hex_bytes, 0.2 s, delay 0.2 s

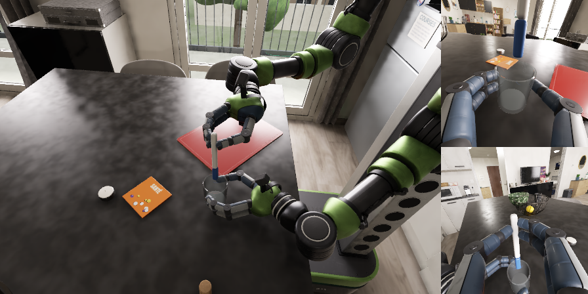R -1 317 341, -53 11 -84, -84 0 54, 6, tips 0 -11 145, 12 12 146, -12 12 146. L 2 475 333, -94 17 28, 29 0 96, 51, tips 0 34 145, 12 -34 147, -12 -34 147. Camera 1399, 1 70 71, 100 -2 0

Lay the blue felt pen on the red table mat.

80A85D7EB7E57A580EFFF800800800800800800800800800800800800800800800B5D800800800800800800800800800
